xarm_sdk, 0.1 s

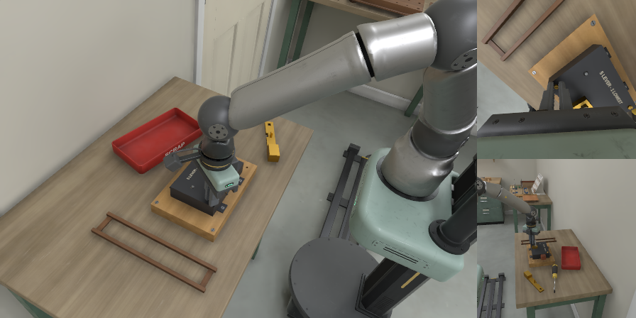R 447 350 79, 0 0 -100, 83 -56 0, 8. Camera 268 756 665, 22 -66 -72, -90 -43 12
arm.set_servo_cartesian([447.5, 350.2, 79.0, -179.8, -0.2, 55.8])
arm.set_gripper_position(61)

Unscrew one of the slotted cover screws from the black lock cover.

arm.set_servo_cartesian([447.6, 350.1, 79.0, -179.8, -0.2, 72.5])
arm.set_gripper_position(0)
